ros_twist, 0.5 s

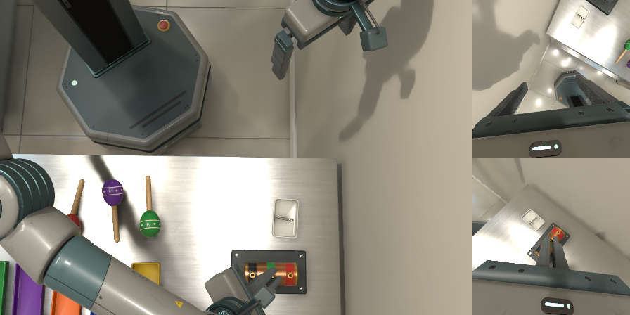R 826 -13 119, 4 50 -87, 100 -8 -1, 7. L 544 259 280, 0 0 -100, 0 -100 0, 128. Camera 717 -18 963, -14 10 -99, 57 82 0

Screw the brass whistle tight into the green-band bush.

right_twist: {linear: {x: -0.005, y: 0.000, z: -0.001}, angular: {x: 0.01, y: 0.00, z: -0.58}}
right_gripper: {position: 0.000}
left_twist: {linear: {x: 0.001, y: 0.000, z: 0.000}, angular: {x: 0.00, y: 0.00, z: 0.00}}
left_gripper: {position: 0.128}
